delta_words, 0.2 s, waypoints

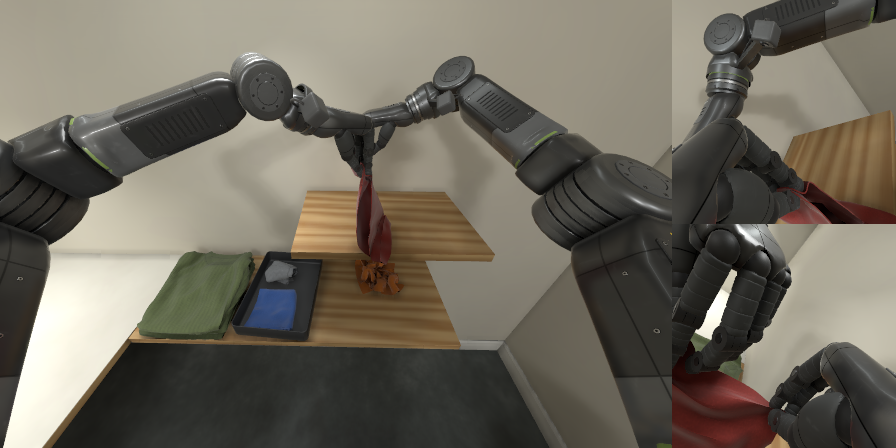R 61 180 524, -34 94 8, -91 -35 21, 0, tips 17 45 123, 21 58 126, 4 53 125, -13 49 121, -28 51 109. L 54 167 420, 32 93 19, -80 37 -48, 0, tips 14 -40 125, 24 -50 126, 4 -51 126, -12 -47 122, -27 -49 110. Base. Head 0 35. Camera 707, 0 58 81, 100 0 0

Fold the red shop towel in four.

R left 2 up 30 away 1 cw 2 tipleft 3t500515494i499487495m500496498r500500500l500500500 L up 31 cw 1 tipleft 1t504477491i496513495m500507497l500500500 B500500500
